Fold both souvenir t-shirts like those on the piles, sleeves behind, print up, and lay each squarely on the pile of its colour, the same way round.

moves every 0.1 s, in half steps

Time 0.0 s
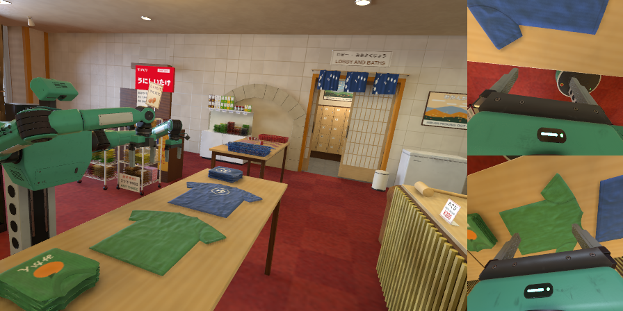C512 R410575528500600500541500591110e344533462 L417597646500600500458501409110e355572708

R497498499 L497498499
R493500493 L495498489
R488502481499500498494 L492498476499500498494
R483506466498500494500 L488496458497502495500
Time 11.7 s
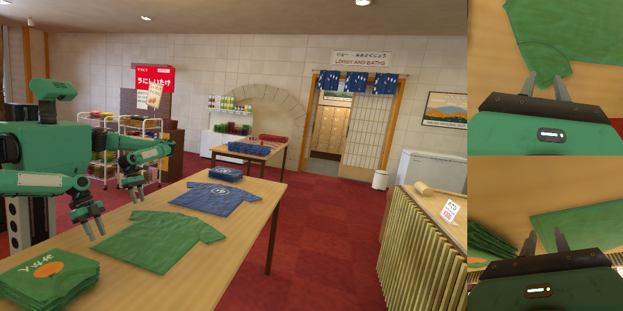C512 R388638476547586482536500593037e307567415 L398633555540588473456492410038e404580659

L488502484509514492500e519464462
L491502489507512493500e513470473
L494502494506508494500e508478476
L495500496504504495500e507484481
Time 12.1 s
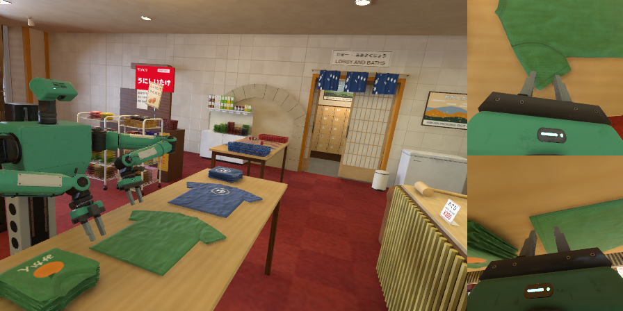C512 R388638476547586482536500593037e307567415 L397634553543587474450499414038e407574652

L496498498502502496500
hold
L498498501
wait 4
L500498500
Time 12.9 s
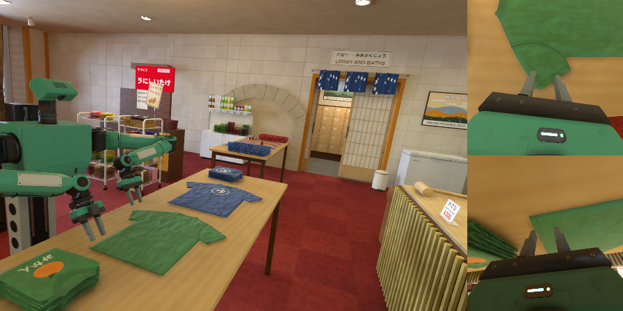C512 R388638476547586482536500593037e307566415 L396634553543586475449500414038e407573651

hold
hold
R499506503 L500514500
R502514503 L501530502
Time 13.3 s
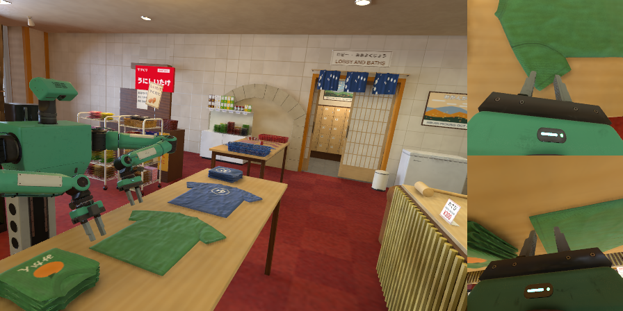C512 R388638476547586482536500593037e308567415 L397635553543586474449500414038e407573651

R504518502 L502534503
R501516502 L503530505
R498514501 L502524503
R498512501 L498520501
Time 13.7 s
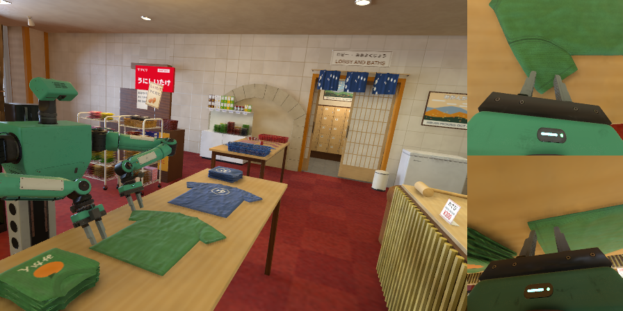C512 R389642477547586482536500593037e309569415 L398642554543586475449500414038e407577652

R500510500 L498516501
R500510500 L498512501
R498508501 L498510501
R498508501 L497508499
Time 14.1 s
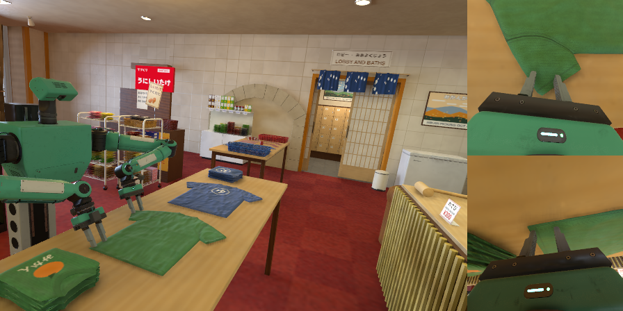C512 R389645476547586482536500593037e309571416 L398645554543586475449500414038e407580652

R498506501 L498506501
R498506501 L498504501
hold
hold
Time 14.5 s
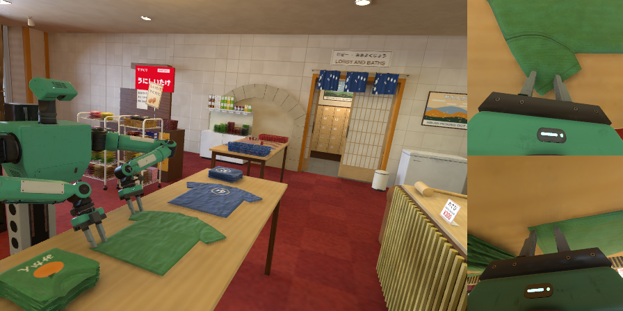C512 R389645476547586482536500593037e309571416 L398646553544586474449500414038e407580652

hold
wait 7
R499506503501498502493 L498504501501500502492
R499506503501498502490 L498504501501500502490
R499506503501500502494 L498502501501500502494
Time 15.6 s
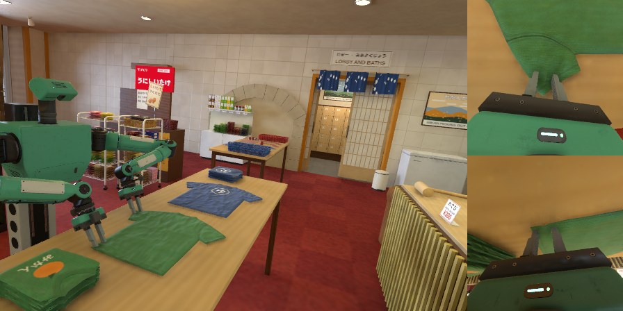C512 R389645477547586482535500594027e310571416 L398646553543586474449499414028e407580652

R499506503500500500490 L498502501502500499490
R499506506
R499506506501500502495 L498504501501500502494
L498504501501500502500
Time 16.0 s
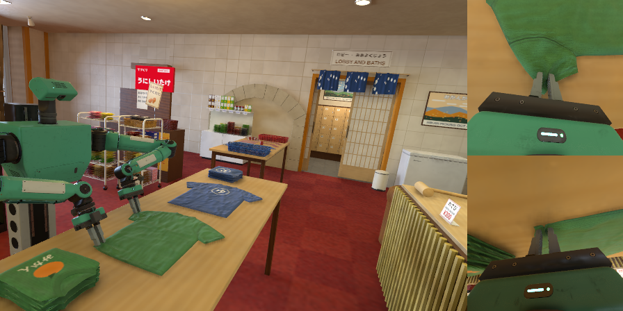C512 R389645477547586482535500594013e310571416 L398646553543586474449500414012e407580651

R499504503501500502495 L499502503500500500495
R500504504
R500504504500500500495 L499504503501500502495
hold
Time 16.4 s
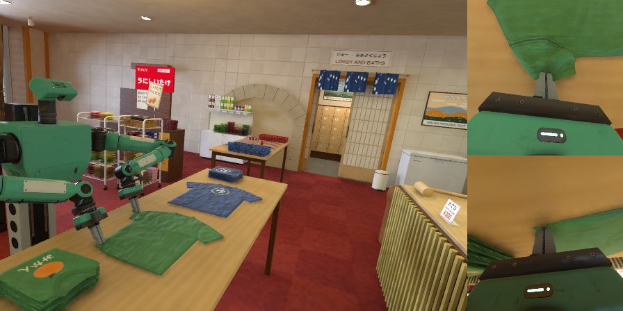C512 R390645478547586482535500594002e311571417 L398646553543586474449500414003e407580652

R499504503
hold
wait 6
R497500502501500502500 L498498501
R497494502502500503500e503490501 L497492502504500502500e502500499
